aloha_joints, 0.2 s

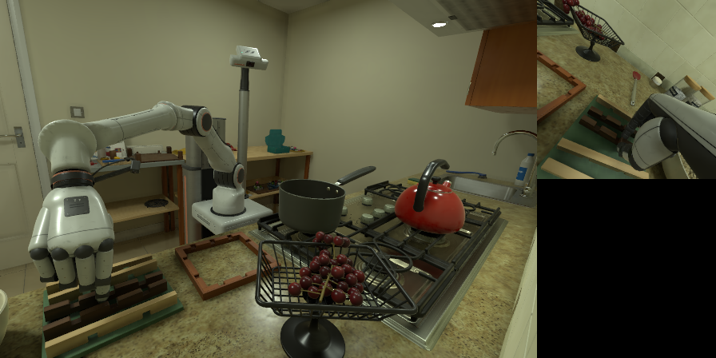R joints 60 40 60 14 72 -87, 525 -576 954, 0 0 -100, 100 -9 0, 0, tips 22 53 175, 23 81 177, 9 63 90, -14 60 80, -31 59 73. Torso joints 417. Base. Camera 1023 -616 1296, -72 64 -26, 65 75 6
[1.056, 0.705, 1.045, 0.250, 1.255, -1.520, 0.00, 0.022, 0.053, 0.175, 0.023, 0.081, 0.177, 0.009, 0.063, 0.090, -0.014, 0.060, 0.080, -0.031, 0.059, 0.073, 0.417, 0.000, 0.000, 0.000]

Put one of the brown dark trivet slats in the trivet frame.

[1.056, 0.699, 1.011, 0.225, 1.294, -1.508, 0.00, 0.024, 0.069, 0.170, 0.025, 0.067, 0.172, 0.009, 0.064, 0.089, -0.014, 0.061, 0.079, -0.031, 0.059, 0.072, 0.417, 0.000, 0.000, 0.000]
